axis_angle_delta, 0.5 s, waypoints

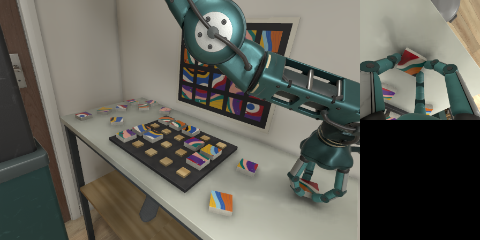R 370 -373 869, 0 0 -100, -97 -23 0, 43, tips 0 -53 152, 16 9 152, -15 9 151. Base. Camera -110 -359 1194, 70 59 -41, 66 -75 6

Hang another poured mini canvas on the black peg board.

position: -0.3 6.2 4.3; rotation: -0.01 0.04 1.00 10.5; gripper: 2.8; thumb: 0.0 0.8 0.0; index: -0.4 -0.2 -0.2; middle: 0.2 -0.2 -0.1
base: 0.0 0.0 0.0
